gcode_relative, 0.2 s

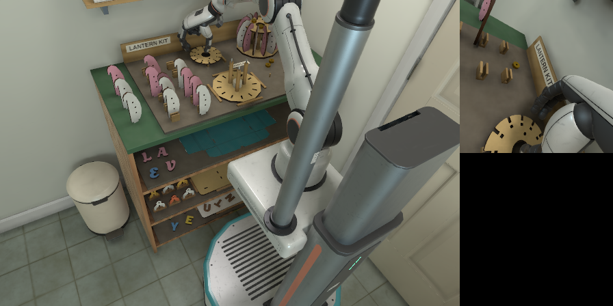R 832 -24 923, 12 -9 -99, 63 77 0, 62, tips 21 25 177, 33 108 178, 9 109 178, -14 57 94, -30 55 85. Base. Camera -336 526 1699, 55 -37 -75, -49 -87 7

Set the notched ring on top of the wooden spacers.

G91 G1 X1.5 Y2.0 Z-5.3 A-0.1 B0.0 C-0.2 S62.7
